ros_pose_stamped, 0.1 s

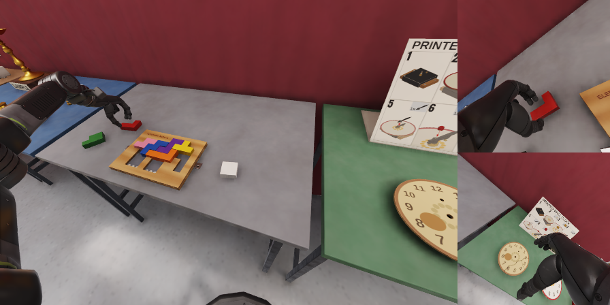R 366 -343 1094, 0 0 -100, 100 0 0, 96, tips 15 -12 123, 21 106 124, 4 106 125, -13 107 122, -28 104 102. L 620 638 805, 0 -1 -100, -100 -7 0, 38, tips 15 -20 124, 24 -74 125, 6 -73 125, -10 -40 66, -22 -39 59. Base. Head 17 33. Camera 204 27 1197, 63 25 -73, 29 -95 -7
right_pose: {position: {x: 0.3659, y: -0.3434, z: 1.0937}, orientation: {x: -0.706, y: -0.708, z: 0.000, w: 0.001}}
right_gripper: {position: 0.0960}
right_thumb: {thumb_x: 0.0149, thumb_y: -0.0120, thumb_z: 0.1231}
right_index: {index_x: 0.0211, index_y: 0.1056, index_z: 0.1242}
right_middle: {middle_x: 0.0039, middle_y: 0.1063, middle_z: 0.1253}
right_ring: {ring_x: -0.0126, ring_y: 0.1067, ring_z: 0.1216}
right_little: {little_x: -0.0282, little_y: 0.1044, little_z: 0.1022}
left_pose: {position: {x: 0.6201, y: 0.6384, z: 0.8052}, orientation: {x: 0.731, y: -0.682, z: 0.000, w: 0.004}}
left_gripper: {position: 0.0383}
left_thumb: {thumb_x: 0.0151, thumb_y: -0.0201, thumb_z: 0.1242}
left_index: {index_x: 0.0237, index_y: -0.0735, index_z: 0.1254}
left_middle: {middle_x: 0.0064, middle_y: -0.0732, middle_z: 0.1251}
left_ring: {ring_x: -0.0101, ring_y: -0.0400, ring_z: 0.0664}
left_little: {little_x: -0.0216, little_y: -0.0394, little_z: 0.0591}
base: {forward: 0.0000, left: 0.0000, turn_left: 0.000}
head: {pan: 0.302, tilt: 0.580}

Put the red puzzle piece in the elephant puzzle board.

right_pose: {position: {x: 0.3660, y: -0.3434, z: 1.0936}, orientation: {x: -0.706, y: -0.708, z: 0.000, w: 0.002}}
left_pose: {position: {x: 0.6201, y: 0.6377, z: 0.8025}, orientation: {x: 0.731, y: -0.682, z: 0.000, w: 0.003}}
left_gripper: {position: 0.0384}
left_thumb: {thumb_x: 0.0152, thumb_y: -0.0195, thumb_z: 0.1240}
left_index: {index_x: 0.0236, index_y: -0.0734, index_z: 0.1253}
left_middle: {middle_x: 0.0063, middle_y: -0.0735, middle_z: 0.1251}
left_ring: {ring_x: -0.0107, ring_y: -0.0401, ring_z: 0.0660}
left_little: {little_x: -0.0217, little_y: -0.0393, little_z: 0.0585}
base: {forward: 0.0000, left: 0.0001, turn_left: 0.000}
